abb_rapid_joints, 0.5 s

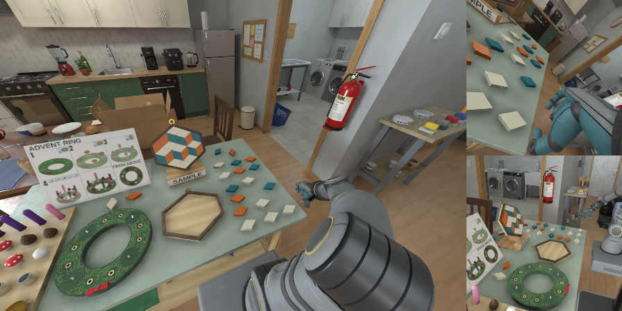R joints 8 -12 -57 132 33 34 -73, 271 -275 910, 0 1 -100, 96 -29 0, 25, tips 13 14 91, 13 67 92, 6 37 62. Torso joints 465. Base. Camera 18 126 1449, 72 -29 -63, -38 -93 0
MoveAbsJ [7.7,-11.7,-56.7,131.6,32.8,34.1,-73.1], vmax, fine, tool0;
g_MoveTo 25.3;
Set_thumb [13.2,13.7,91.0];
Set_index [13.1,66.8,91.5];
Set_middle [5.8,36.6,61.9];
Set_torso [464.9];
Set_base [0.0,0.0,0.0];

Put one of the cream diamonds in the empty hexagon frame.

MoveAbsJ [-2.9,7.4,-64.2,139.4,79.4,27.4,-106.0], vmax, fine, tool0;
g_MoveTo 27.5;
Set_thumb [13.2,11.7,91.0];
Set_index [13.0,66.6,91.0];
Set_middle [4.7,36.5,62.3];
Set_base [-0.1,0.1,0.0];
